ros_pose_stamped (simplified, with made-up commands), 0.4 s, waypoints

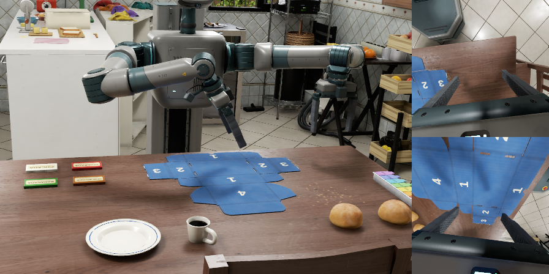R 620 25 124, 2 46 -89, -100 6 1, 128. L 548 411 112, 0 0 -100, 0 100 0, 128. Base. Camera 2174 -563 672, -90 28 -32, 28 96 5
right_pose: {position: {x: 0.6196, y: 0.0252, z: 0.1237}, orientation: {x: -0.663, y: 0.709, z: 0.168, w: 0.169}}
right_gripper: {position: 0.1280}
left_pose: {position: {x: 0.5482, y: 0.4114, z: 0.1120}, orientation: {x: 0.000, y: -1.000, z: 0.001, w: 0.001}}
left_gripper: {position: 0.1280}
base: {forward: 0.0000, left: 0.0000, turn_left: 0.000}

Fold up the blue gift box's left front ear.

right_pose: {position: {x: 0.6193, y: 0.0148, z: 0.1272}, orientation: {x: -0.677, y: 0.703, z: 0.152, w: 0.156}}
left_pose: {position: {x: 0.5484, y: 0.4113, z: 0.1123}, orientation: {x: 0.000, y: -1.000, z: 0.001, w: 0.001}}
base: {forward: 0.0000, left: -0.0001, turn_left: 0.000}
